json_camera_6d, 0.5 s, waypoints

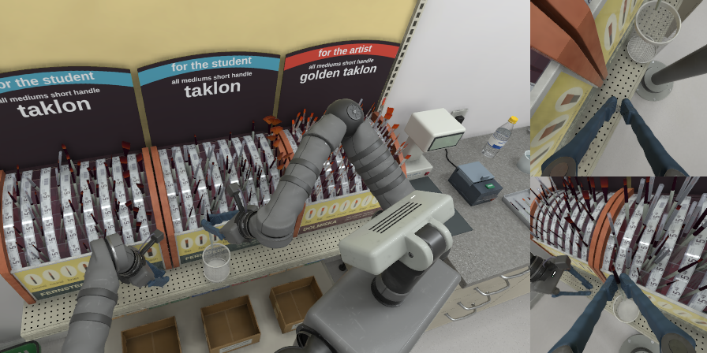R -148 123 965, -68 7 73, 58 -55 60, 5. L -296 289 1027, 22 45 87, 63 61 -48, 8. Camera 1046, 9 -67 -73
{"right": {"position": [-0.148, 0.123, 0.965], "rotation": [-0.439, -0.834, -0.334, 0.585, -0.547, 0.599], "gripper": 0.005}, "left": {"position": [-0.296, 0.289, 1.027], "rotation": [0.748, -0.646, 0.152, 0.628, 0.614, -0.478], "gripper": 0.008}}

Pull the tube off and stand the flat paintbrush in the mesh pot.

{"right": {"position": [-0.160, 0.181, 1.031], "rotation": [-0.437, -0.836, -0.331, 0.583, -0.544, 0.604], "gripper": 0.000}, "left": {"position": [-0.300, 0.297, 1.038], "rotation": [0.748, -0.646, 0.152, 0.628, 0.614, -0.478], "gripper": 0.006}}
